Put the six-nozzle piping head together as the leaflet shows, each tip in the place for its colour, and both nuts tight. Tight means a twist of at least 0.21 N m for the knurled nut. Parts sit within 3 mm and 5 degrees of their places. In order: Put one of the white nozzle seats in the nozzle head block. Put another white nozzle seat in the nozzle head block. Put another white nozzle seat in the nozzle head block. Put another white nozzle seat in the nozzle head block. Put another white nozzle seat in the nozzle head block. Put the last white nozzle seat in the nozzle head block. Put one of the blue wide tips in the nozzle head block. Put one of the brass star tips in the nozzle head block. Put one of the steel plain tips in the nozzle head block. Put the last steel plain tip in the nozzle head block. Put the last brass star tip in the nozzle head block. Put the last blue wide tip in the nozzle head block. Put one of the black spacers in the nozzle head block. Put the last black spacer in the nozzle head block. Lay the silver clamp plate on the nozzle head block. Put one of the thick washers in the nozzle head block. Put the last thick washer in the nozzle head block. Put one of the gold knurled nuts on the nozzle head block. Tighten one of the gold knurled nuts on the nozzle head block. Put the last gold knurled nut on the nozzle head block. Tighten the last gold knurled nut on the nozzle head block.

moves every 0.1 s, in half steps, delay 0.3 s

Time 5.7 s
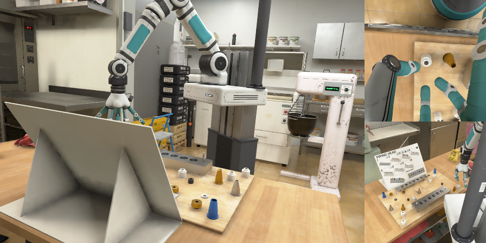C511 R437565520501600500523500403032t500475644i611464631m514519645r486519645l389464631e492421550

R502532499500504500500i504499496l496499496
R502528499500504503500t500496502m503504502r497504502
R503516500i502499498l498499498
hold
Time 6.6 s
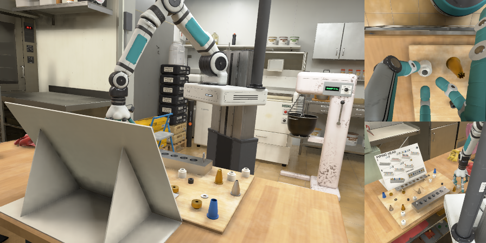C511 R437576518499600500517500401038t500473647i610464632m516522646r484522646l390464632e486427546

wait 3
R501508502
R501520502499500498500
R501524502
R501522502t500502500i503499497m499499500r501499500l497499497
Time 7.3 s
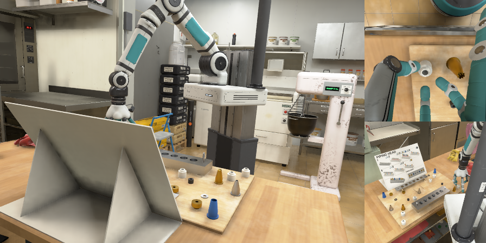C511 R437575519499600500517500401038t500473647i610464632m516522646r484522646l390464632e486427546

R501516502t500505500m497496500r503496500
R501510502t500505500
R501504502t500505500m497496500r503496500
Rt500505500m497496500r503496500
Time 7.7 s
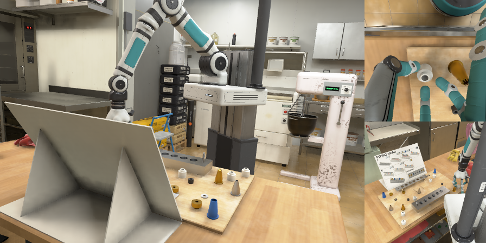C511 R437580518500600500517499401038t500473647i610464632m516522647r484522647l390464632e483430544

Rt500505500m497496500r503496500
Rt500500499m500499500r503496500
Rt500504498i502499498m498497498r502497498l498499498
Rt500509496i499500501m495494496r504495496l501500501
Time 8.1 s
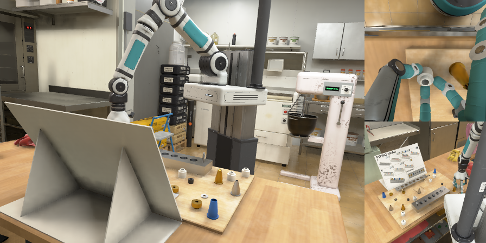C511 R437582518500600499517499401026t500479647i610464631m513517647r487517647l390464631e483432544

Rt500509496i495501504l505501504
R501494502i493502506l507502506
R504476499500502500500i493502505m496494497r504495497l507502505
R511456494500506500500i494502505l506502505
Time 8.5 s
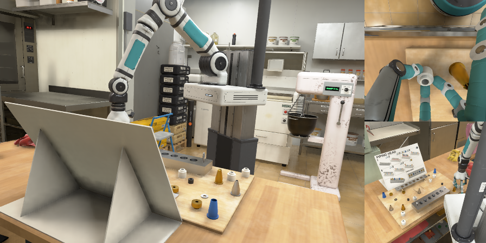C511 R437582518500600499517499401024t500480647i610464632m512516647r488516647l390464632e483432544

R528440484500514500500i495502504l505502504
R547432470500522500500i495502504l505502504
R559436459500530500500i498501501r504494496l502501501
R565444454500532500500t500509496m495493496r505493496
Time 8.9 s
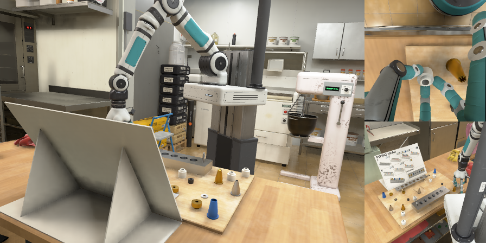C511 R438577518500600500515500401024t500481647i602467638m512516647r488516647l398466638e486428545

R569452451499534498500t500510495m495492495
R570460450499536498500r505493496
R575474449500538497500t500510494
R575492449499536498500
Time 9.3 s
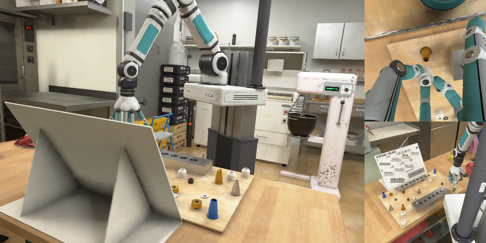C511 R451564509499600500494500400023t500481647i596469642m512516647r488516646l404469642e499418545

R564526455499532498500
R549554466499524498500
R527558482499514498500
R509546496
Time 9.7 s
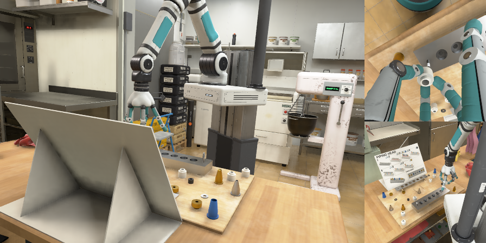C511 R467558497500600500467500406023t500481646i595469643m512516646r488516646l405469643e509414542

R502526503
hold
R502498503
hold
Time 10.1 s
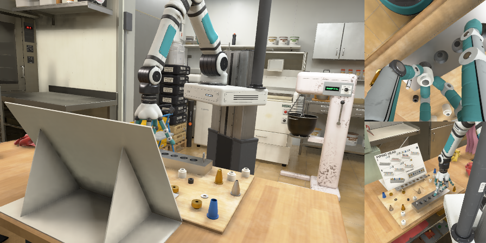C511 R473570492500600500456500410023t500481646i594469643m512516646r488516646l405469643e506420533

hold
R500504503
R499510506
R499514506
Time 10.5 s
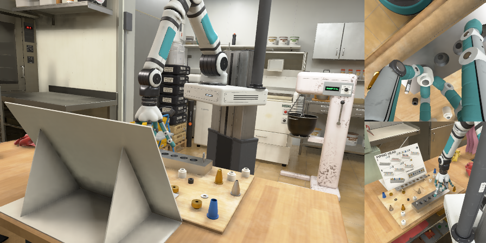C511 R474571492500600500456500410023t500481646i594469643m512516646r488516646l405469643e506420533

R500514503
R501512502
R502510503
hold
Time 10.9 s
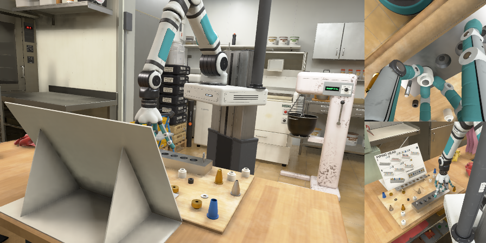C511 R473573493500600500456500410023t500481646i594469643m512516646r488516646l405469643e505422532

hold
Rt500507497i504499497m496494497r504494497l496499497
Rt500502499i501500499m499498499r501498499l499500499
R501498504t500499500i501500500m500501500r500501500l499500500
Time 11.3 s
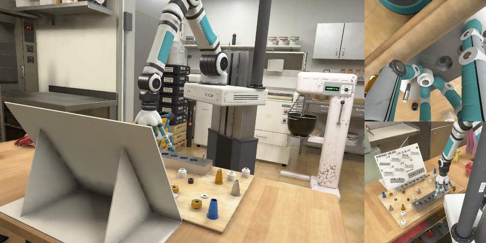C511 R473575492500600499456500410023t500481646i594470644m512516646r489516646l406470644e504423530

hold
Rt500499500m500501500r499501500
R501496502m501501500
R498480501t500497500i504499498m502503500r498503500l496499498
R491462494498502501500t500494500i508497494m503504500r497505500l492497494
R465462476500506500500i511496492r497504500l489496492
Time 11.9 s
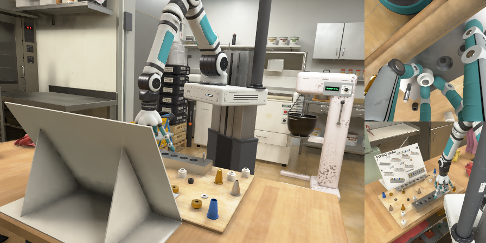C511 R473575493500600500456500410027t500479646i595470644m513518646r488517646l405470643e504423531

R436472458500508500500i508497494l492497494
R421486447500510500500i512496490l488496490
R417498445500510500500i507498494l493498494
R417504445500510500500i506498495l494498495
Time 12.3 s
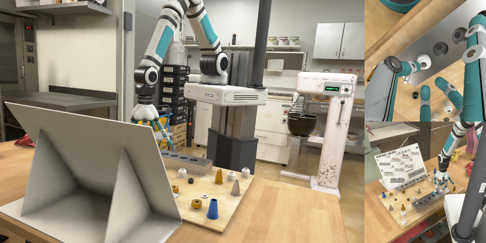C511 R468569489500600499453500411037t500473646i602467639m515521646r485521646l398467639e505421533

R418506447500510500500i504499496l496499496
R419510445498510501500
R419514445500510503500i502499498
R421516447500510503500i502499498
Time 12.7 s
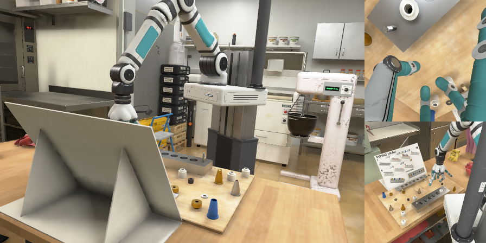C511 R450569476501600500447500415038t500473646i611464631m516522647r484522646l389464631e497430528

R426518451498510501500i504499497l498499498
R445520463498508501500i501500499
R465518476
R483510490498502501500i500500499l496499496
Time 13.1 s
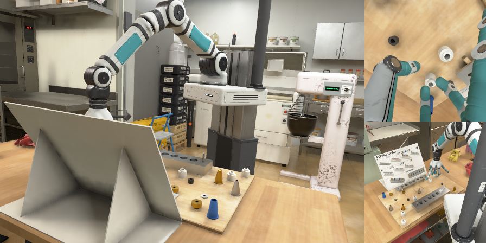C511 R432572463500600500440501420038t500473646i612464630m516522647r484522646l391465633e489444521

Ri502499498
Ri503499497
Rl498499498
Ri502499498
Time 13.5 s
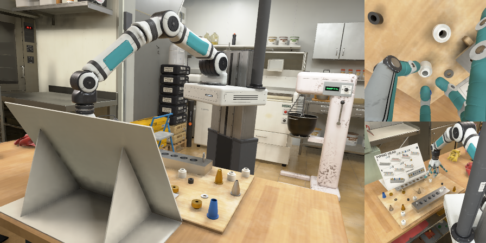C511 R425576458500600500438500422038t500473646i610464632m516522647r484522646l391465632e484455518

R501506502
R501516502l496499496
R501520502
R501518502t500501500m499499500r501499500
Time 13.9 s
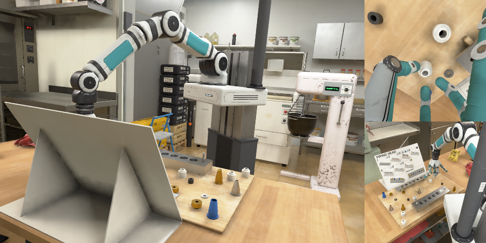C511 R425576458500600500438500422038t500473646i612464630m516522647r484522646l391465633e484455518

R501512502t500504500m497496500r503496500
R502508503t500504500i499500500
R501504504t500504500m497496500r503496500
Rt500504500m497496500r503496500
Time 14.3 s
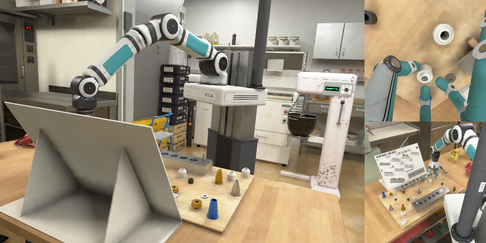C511 R425580458500600500438500422037t500473646i613463629m515521647r485521646l390465632e483458518

Rt500504500m497496500r503496500
Rt500504500i501500500m497496500r503496500
Rt500502498m498498498r501498498l497499497
Rt500506496i497501503m496495496r503495496l499500499
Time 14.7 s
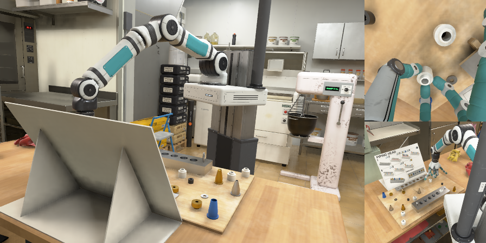C511 R425582458500600500438500422026t500479647i612463629m512517647r488517647l390465632e483459517

Rt500511494i494502505m494492494r506493494l503501502
R502494503i494502505r506493496l505501504
R508482504t500510495i494502505m495493496l505501504
R517468510500498500500i494502505l503501502
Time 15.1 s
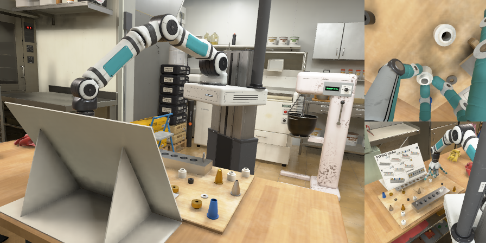C511 R425582458500600500438500422023t500479646i611464631m511515646r488515646l391465633e483459517

R542462523500494500500i494502505l502501501
R565464537500492500500i494502504
R579468543500492500500i494502504l504501503
R583472545500492500500i494502504l506502504
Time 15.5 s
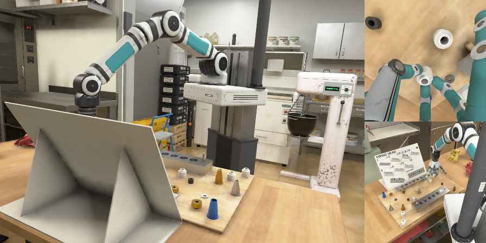C511 R428577459500600500439500421023t500480646i604466637m511515646r489516646l399467639e484455518

R583474545500492500500i494502504l504501503
R583476545502492499500r504493496l500500499
R583480545502492499500
R586482545502492499500l498499498
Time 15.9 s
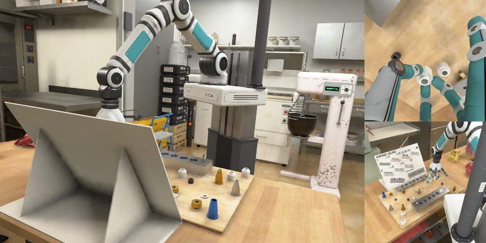C511 R445571468499600499444499417022t500480646i597468642m511515646r489516646l403469642e493438523

R586486545500490497500
R585490547499490498500
R581496545500492500500
R575504541502492499500
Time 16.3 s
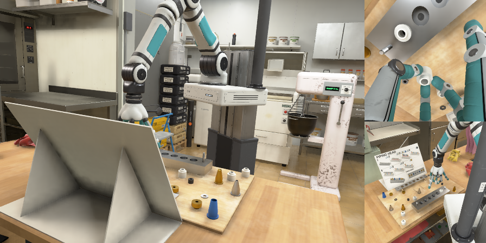C511 R464567478499600500450500414023t500480646i593469644m511515646r489516646l406469644e503426528

R553516528
R526524515500498500500
R510518507
hold
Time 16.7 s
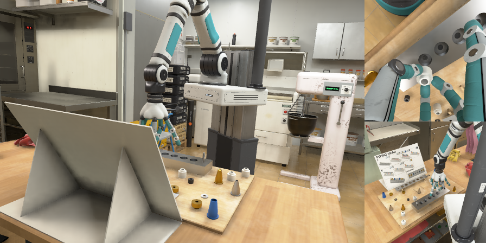C511 R481568487500600500455500411023t500480646i593469644m511515646r489516646l406469644e511419532

R500498503
hold
hold
R501504502
R501510502500500497500
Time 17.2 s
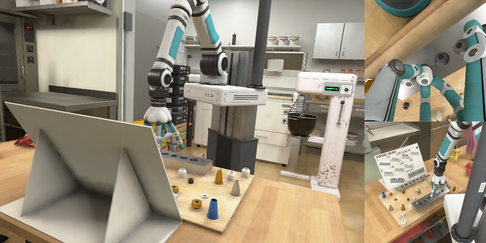C511 R483571488499600500456500410023t500480646i593470644m511515646r489516646l406469644e511420530

R501514502r505492495
R500514503500500500500
R500510503
R501508502
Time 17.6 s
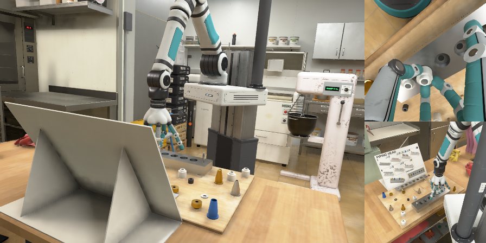C511 R483572488501600500456501410023t500480646i593470644m511515646r489516646l406469644e510421529

R501504502
hold
hold
Rt500507497m497495497r503494497l496499497
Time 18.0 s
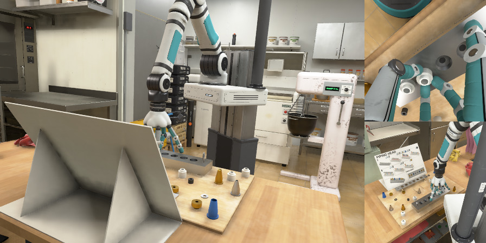C511 R483575488500600501456501410022t500480646i593470644m511515646r489516646l406469644e509422528

Rt500502499m499498499r501498499l498500499
Rt500499500m500501500r500501500l499500500
Rm500501500
Rm501501500r500501500
R500494503t500499500r499501500
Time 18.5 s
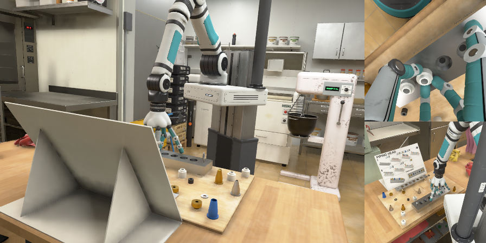C511 R483575488500600500456501410024t500479646i593470644m511515646r488516646l406470644e509423528

R497478500t500497500i504499498m503503500r498503500l497499498
R487464492t500494500i509497494m504505500r496504500l492497495
R461466471i513496491r497504500l491497493
R435478449t500498500i511496491l493498495
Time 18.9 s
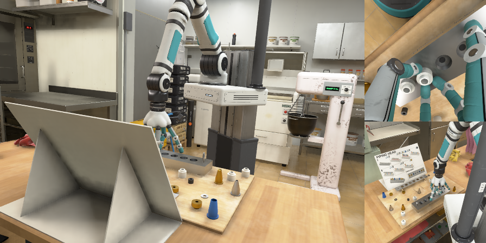C511 R482574488500600500456501410027t500478646i593469644m512517646r488518646l405469643e509422528

R420490440i508498493m501502500l490497492
R418496437i504499497
R419500438
R420504440498500501500l496499496
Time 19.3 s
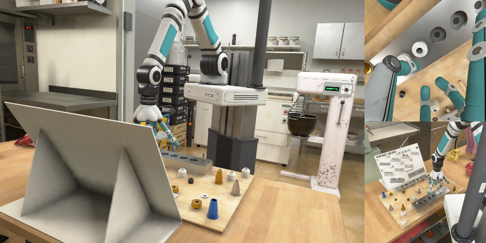C511 R472568479501600500456501410038t500473646i606465635m516521646r484522646l398467638e508422529

R423512440i504499497l497499497
R428520444i504499496l497499497
R449526461i504499496
R469528478i503499497
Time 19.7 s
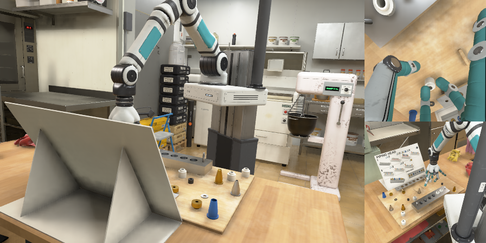C511 R454569465501600501456501410038t500473646i608465634m516522646r484522646l390464632e499433522

R487516492l497499497
hold
hold
hold
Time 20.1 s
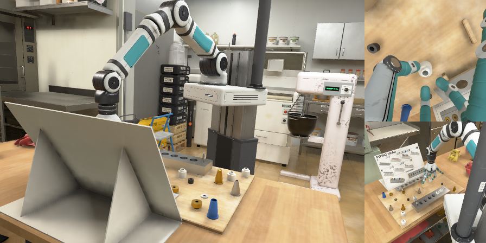C511 R444575456501600501456501410038t500473646i612464630m516522646r484522646l389464631e493446517

hold
R501508502
R501518502
R501520502
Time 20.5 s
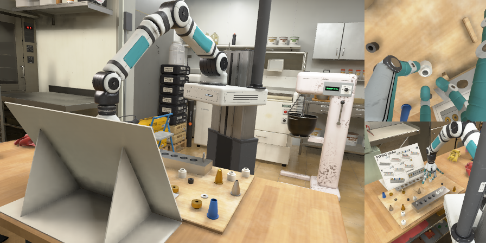C511 R444575457500600500456500410038t500473646i612464629m516522646r484522646l388464630e493446517

R501518502t500501500m499499500r501499500l499499499
R501516504t500504500m497496500r503496500
R501510504
Rt500504500m497496500r503496500l499500499
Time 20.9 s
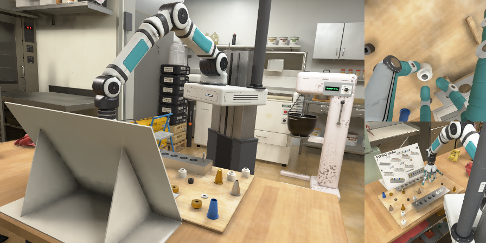C511 R444579456500600500456500410038t500473646i612464629m516522646r484522646l388464630e492448516

R501498502t500504500m497496500r503496500
Rt500504500m497496500r503496500
Rt500504500m497496500r503496500
Rt500501499m499499499r501498499
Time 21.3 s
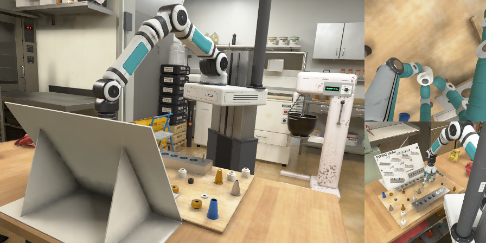C511 R444582457500600500456500410028t500478646i612464629m513518647r487518647l388463630e491450515

Rt500505497i498500502m497496497r503495497l500500499
Rt500510495i494502505m495493495r505493495l503501503
R502496503t500511495r506492495l506502505
R508480507i494502505m495493496l506502505
R517464512t500510495i494502505l506502504
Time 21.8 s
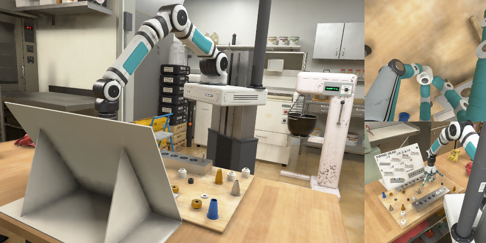C511 R444581456500600500456500410024t500479646i612464630m512516647r488516647l390464631e491450515

R541456525i494502505l505502504
R566456538i494502504l504501503
R579458546i494502504l505501503
R581462549i495501503l501500501
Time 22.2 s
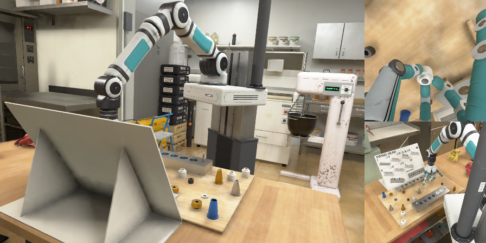C511 R445578457500600500456500410023t500480646i605466636m511515646r489516647l397466638e493446516

R584468549i495502503
R584472549i496501502l501501501
R585476551i496501502l501501501
R585484551i497501502l500500499
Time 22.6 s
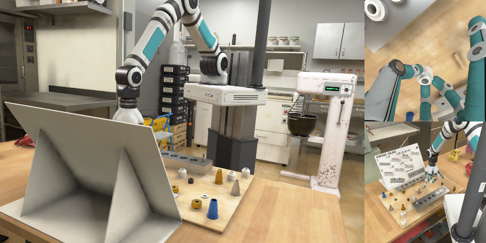C511 R461569466500600500456500410023t500480646i598468641m511515646r489516647l402468641e502431522

R584498549i497501502
R575512544
R549526529i499500500
R522532513
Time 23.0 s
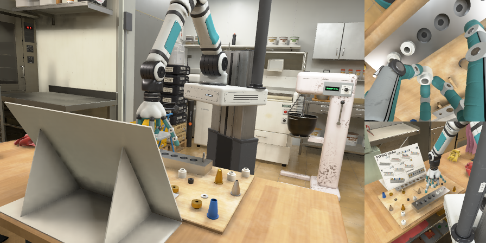C511 R480565477500600500456500410023t500480646i593470644m511515646r489516647l402468641e512420529

R506522505
Ri499501500
R500498503
hold
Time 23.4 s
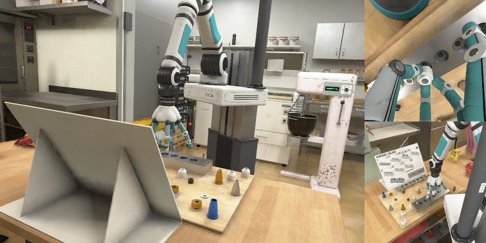C511 R491570483500600500456500410023t500480646i591470645m511515646r489516647l405469643e516419529

hold
R501504502
R501510502503500500500
R501512502
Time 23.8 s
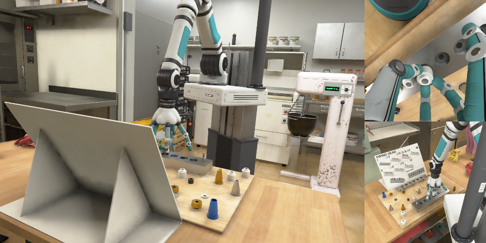C511 R491571484500600500456500410023t500480646i590471645m511515646r489516647l405469643e515419528

R500512503
R500510503
R501510504
hold
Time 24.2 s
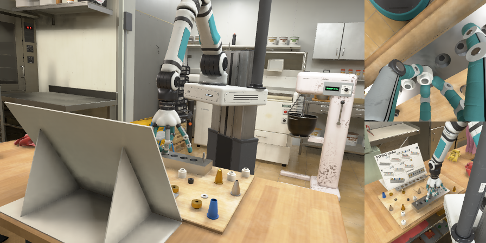C511 R491573483500600502456501410023t500480646i590471645m511515646r489516647l405469643e515421526

hold
R501498502
hold
Rt500508496i499500500m497495497r504494496l496499498
